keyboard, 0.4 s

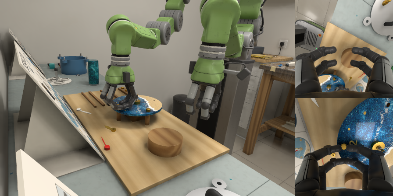R -79 273 626, 0 100 -2, 83 1 55, 10, tips 18 -12 131, 18 13 131, -18 5 130, -18 -5 130. L 157 214 480, 0 100 0, -52 0 -85, 33, tips 18 25 131, 18 -25 131, -18 -25 130, -18 24 131. Base. Camera 340, 2 35 94, 100 -6 0

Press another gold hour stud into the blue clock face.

R> z4 thumb 0 -17 10 index 0 24 14 middle 0 21 15 ring 0 -20 14 L> x1
